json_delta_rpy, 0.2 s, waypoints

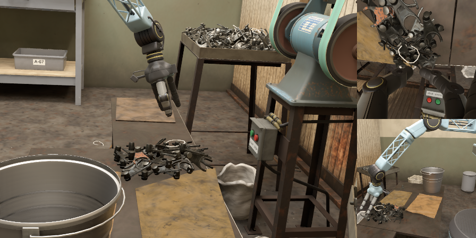R 876 332 604, 27 -31 -91, 23 94 -25, 12, tips 0 -19 176, 30 122 159, 0 16 178, -30 122 159. Camera 638 -1160 1071, 17 93 -31, 98 -16 8

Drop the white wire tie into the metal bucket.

{"arm": {"position": {"x": 1.3, "y": -0.5, "z": -2.3}, "rotation": {"roll": 0.1, "pitch": -0.1, "yaw": 0.1}, "thumb": {"thumb_x": 0.0, "thumb_y": -0.3, "thumb_z": -0.4}, "index": {"index_x": 0.0, "index_y": 2.9, "index_z": -2.9}, "middle": {"middle_x": 0.0, "middle_y": 0.8, "middle_z": -0.3}, "ring": {"ring_x": 0.0, "ring_y": 2.9, "ring_z": -2.9}}}
